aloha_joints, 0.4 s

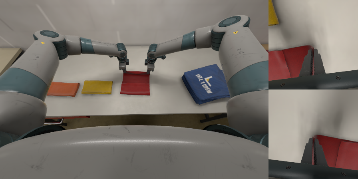R joints 88 21 -124 88 79 -53 -13, 654 -126 871, 14 0 -99, -99 6 -14, 6. L joints 80 20 -111 84 74 -62 -22, 666 84 871, 15 -1 -99, 99 -6 15, 6. Torso joints 841. Base. Head 0 62. Camera 122 -1 1546, 47 0 -89, 0 -100 0
[1.401, 0.345, -1.933, 1.466, 1.285, -1.077, -0.378, 0.04, 1.533, 0.369, -2.162, 1.537, 1.381, -0.923, -0.229, 0.05, 0.841, 0.000, 0.000, 0.000, 0.000, 1.082]

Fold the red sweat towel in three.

[1.449, 0.427, -1.962, 1.776, 1.055, -1.124, -0.086, 0.05, 1.595, 0.425, -2.187, 1.840, 1.081, -0.990, 0.126, 0.01, 0.840, 0.000, 0.000, 0.000, -0.001, 1.081]
